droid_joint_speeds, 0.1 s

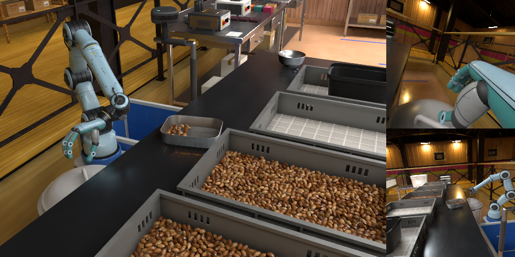R joints -61 -43 53 116 -76 70 142, 615 207 907, 56 3 -83, 69 -56 45, 54, tips 18 20 148, 25 92 149, 5 92 149, -15 92 145, -33 95 130. Camera 1512 1085 1657, -80 -36 -47, -41 91 -1

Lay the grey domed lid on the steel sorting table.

[0.02, 0.00, 0.01, 0.00, -0.01, -0.02, 0.01, 0.52, 0.000, 0.000, 0.000, 0.000, 0.000, 0.000, 0.000, 0.000, 0.000, 0.000, 0.000, 0.000, 0.000, 0.000, 0.000]
